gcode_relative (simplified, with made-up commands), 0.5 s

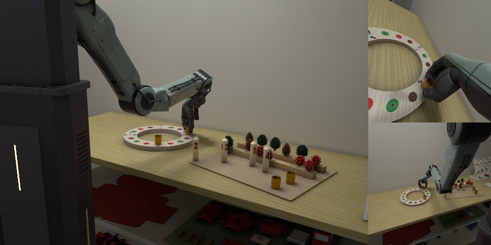R 693 -167 57, 0 0 -100, 88 47 0, 32, tips 19 31 148, 31 82 149, 8 82 150, -13 48 79. Base. Camera -813 -559 506, 93 26 -26, 27 -96 1

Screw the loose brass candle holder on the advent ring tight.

G91 G1 X0.4 Y-0.4 Z0.8 A-0.2 B-0.4 C24.3 S28.5
M100 (thumb) 1.5 1.9 0.3
M100 (index) 0.0 -1.8 0.5
M100 (middle) 0.0 -3.7 -0.1
M100 (ring) 0.0 -0.5 1.2
